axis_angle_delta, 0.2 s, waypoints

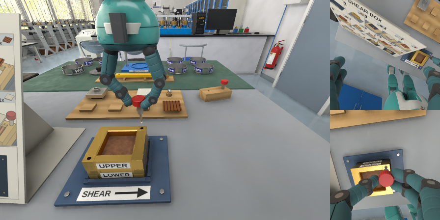R 423 -88 132, 0 -1 -100, -46 -89 1, 18, tips 0 -17 145, 12 18 146, -12 16 146. L 504 206 425, 0 0 -100, 0 -100 0, 126, tips 0 75 145, 12 -74 147, -12 -74 147. Base. Head -25 33. Camera 189 -37 258, 76 -35 -54, -42 -91 0

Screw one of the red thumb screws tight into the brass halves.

right position: -0.1 0.1 -0.1; rotation: 0.72 -0.23 0.66 0.6; gripper: 0.3; thumb: 0.0 0.5 -0.1; index: 0.0 -0.5 -0.2; middle: 0.0 -0.3 -0.1
left position: 0.0 0.0 0.0
